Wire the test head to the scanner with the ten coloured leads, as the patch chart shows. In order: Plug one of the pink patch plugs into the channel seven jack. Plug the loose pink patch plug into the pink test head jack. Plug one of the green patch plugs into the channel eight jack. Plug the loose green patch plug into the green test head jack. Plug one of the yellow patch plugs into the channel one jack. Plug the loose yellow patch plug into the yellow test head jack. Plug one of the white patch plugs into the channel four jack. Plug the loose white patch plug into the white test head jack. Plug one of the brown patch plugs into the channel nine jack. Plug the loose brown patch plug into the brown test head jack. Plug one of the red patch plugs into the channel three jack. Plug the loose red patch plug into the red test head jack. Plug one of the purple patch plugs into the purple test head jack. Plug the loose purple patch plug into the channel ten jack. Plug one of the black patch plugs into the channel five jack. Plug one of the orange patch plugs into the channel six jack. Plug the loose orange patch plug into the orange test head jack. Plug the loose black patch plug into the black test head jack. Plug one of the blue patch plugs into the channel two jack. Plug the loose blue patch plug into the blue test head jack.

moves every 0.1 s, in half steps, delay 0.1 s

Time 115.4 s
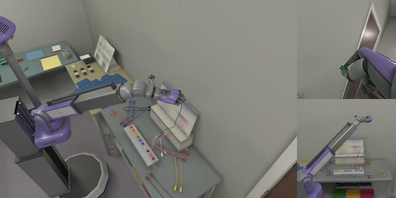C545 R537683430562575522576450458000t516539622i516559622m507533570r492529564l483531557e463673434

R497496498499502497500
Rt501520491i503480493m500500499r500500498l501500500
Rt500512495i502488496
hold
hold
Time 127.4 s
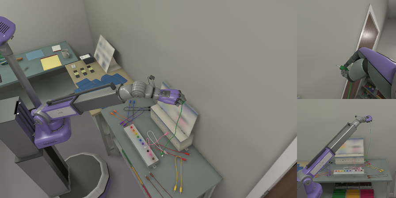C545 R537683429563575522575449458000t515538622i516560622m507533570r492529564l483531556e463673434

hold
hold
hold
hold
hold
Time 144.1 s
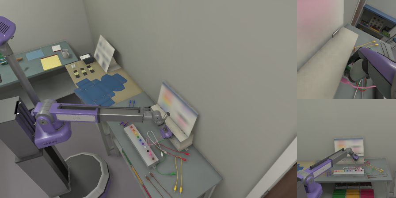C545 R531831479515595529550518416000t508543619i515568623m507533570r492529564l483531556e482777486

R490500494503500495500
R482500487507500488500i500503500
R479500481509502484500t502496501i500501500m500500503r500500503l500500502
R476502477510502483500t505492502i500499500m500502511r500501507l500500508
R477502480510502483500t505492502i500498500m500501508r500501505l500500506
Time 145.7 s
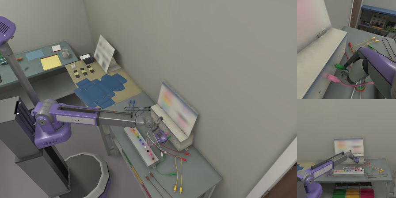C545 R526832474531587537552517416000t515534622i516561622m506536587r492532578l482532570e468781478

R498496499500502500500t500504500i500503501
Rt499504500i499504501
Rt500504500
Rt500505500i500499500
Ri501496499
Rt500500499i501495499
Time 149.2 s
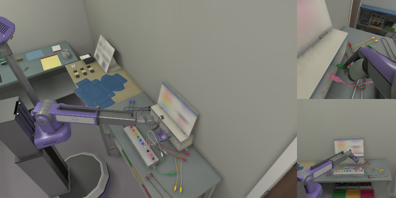C545 R526831475531588536550518415000t510546620i517564622m506536575r492528564l483531556e470780480

R508502514
R507502516
R509500517
R509500517
R509500517
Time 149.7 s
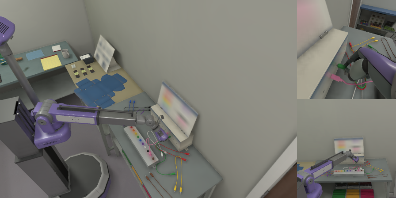C545 R526831476531588536550518415000t510546620i517564622m506536575r492528564l483531556e469780480

R509502517
hold
hold
R511500518t509527484i504469488m501498498
R514500520t510528483i505468487
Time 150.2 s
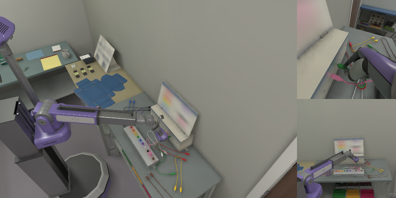C545 R526831476531588536550518415000t510546620i517564623m506536575r492528564l483531556e469780481

R514502520i505467487
R514502520m500498498
R514502520
hold
R511502518
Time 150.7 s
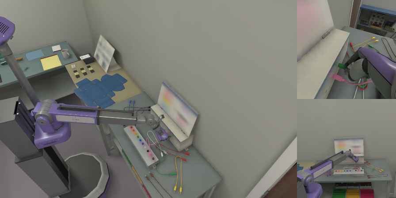C545 R527831477531588536550518415000t509547619i515565623m507535574r492528564l483531556e470780482

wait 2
R506502513t510523486i506468488m500499499r500501500l500500502
R504502509t507508496i503481495m500499504r499501505l500500506
R500502507t506489502i501496499m500499509r499503508l500501511
R499502506t505482503i500501500m500500508r499502510l500500507
Rt505481503r500502505
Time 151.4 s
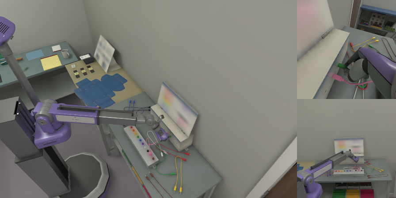C545 R527831477531588536550517415000t511544619i515565623m506535576r492530569l483531562e470780481

Rt501489501m500501503r500501503l500500502
Rm500501503r500500502l500501502
Rt499493502r500500503l500501505
Ri500497500m500501503
R495494501t499492502
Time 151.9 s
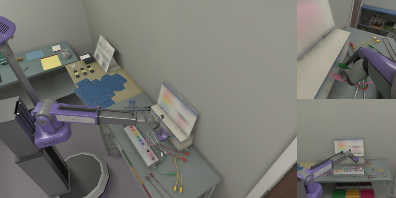C545 R527831477531588537551518416005t516532621i515568623m506536584r492531577l482532568e470780481

R491486499t499491502m500500502
R488472489i500497500
R483458469499504497500t499492502i501496500
R486458441499510495500t500498500
R495476409497516494500t500503499i500499500
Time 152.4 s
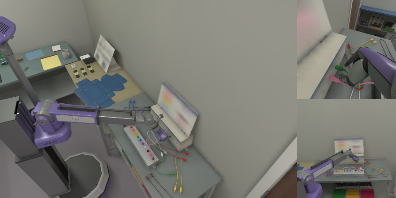C545 R525825473533587536549517415012t515524623i515565623m506536587r492532578l482532570e468776479

R507494388496520495500t500505499i499502500
R510504379496522495500
R511508377494522494500
R510508379492522493500
R508508379492524493500
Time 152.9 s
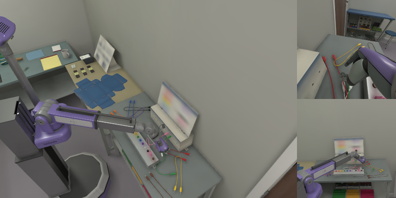C545 R527825445542587527535512407008t515528622i515567623m506536587r492532578l482532570e468776462

R502510381492524493500
R492516382494522494500
R476522389495520497500
R472534410496516500500
R479548441496510502500
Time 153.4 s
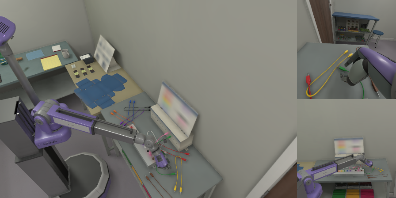C545 R526829415549586514517506402008t515528622i515567623m506536587r492532578l482532570e470781443

R493550473499506502500
R502540492
R504524500
R503508502
hold
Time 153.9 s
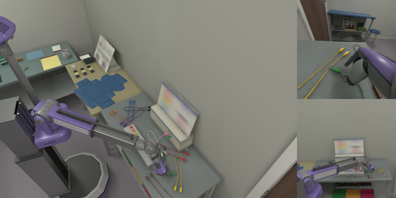C545 R525839409549586512514506401008t515528622i515567623m506536587r492532578l482532570e470791437

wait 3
R502500501
R508504502
R517508503
R524514502
R524520502497500501500
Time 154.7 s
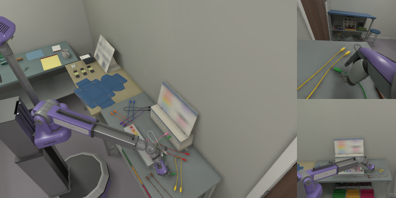C545 R527841410549587512514506401008t515528622i515567623m506536587r492532578l482532570e472792438

R520524502
R511520502
R504512500
hold
hold
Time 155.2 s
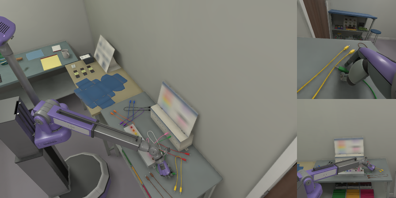C545 R531846410548587511514505401008t515528622i515567623m506536587r492532578l482532570e476797438

hold
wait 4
R500500500t500503500i501496499
R500502500t500505500i501494499
R497504501i500497500
R497504501t500505500i500502500
